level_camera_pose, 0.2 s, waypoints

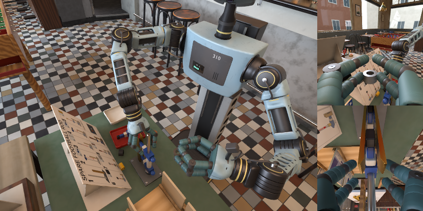R -32 654 417, 31 84 -43, 82 -1 58, 43, tips 18 -30 130, 19 29 131, -19 29 130, -19 -30 131. L 77 438 272, -93 0 36, 36 0 93, 4, tips 19 11 129, 19 -9 128, -19 -18 131, -19 19 131. Base. Camera 847, 2 70 71, 100 -3 0
R492664354531584457582499558043t500500500i500500500m500500500r500500500 L519609318407500536536500593004t500500500i500500500m500500500r500500500 B500500500

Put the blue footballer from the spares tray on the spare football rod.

R488653360522588459589499545042t500501501i500501500m500501500 L519609318407500536536500593003m500509497r500491497
